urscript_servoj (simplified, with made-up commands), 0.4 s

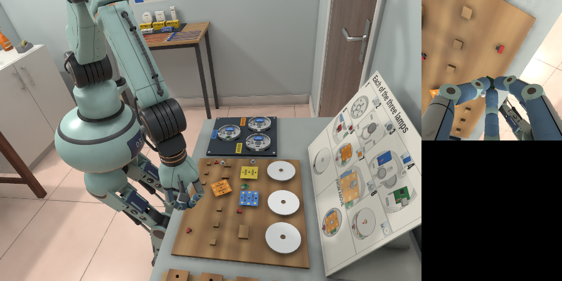R joints 42 33 103 9 38 137, 355 -336 73, 0 0 -100, -100 9 0, 7, tips 0 -11 147, 11 6 147, -10 6 147. Torso joints 264. Base. Camera 581 -759 617, -24 75 -61, 97 20 -14
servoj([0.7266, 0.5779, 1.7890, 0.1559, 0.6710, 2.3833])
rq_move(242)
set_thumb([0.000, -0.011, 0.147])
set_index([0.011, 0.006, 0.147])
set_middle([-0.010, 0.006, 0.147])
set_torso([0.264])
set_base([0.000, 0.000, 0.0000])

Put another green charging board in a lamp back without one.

servoj([0.5922, 0.5240, 1.8495, 0.1395, 0.6568, 1.9225])
rq_move(255)
set_thumb([0.000, -0.003, 0.143])
set_index([0.000, -0.001, 0.141])
set_middle([0.000, -0.001, 0.140])
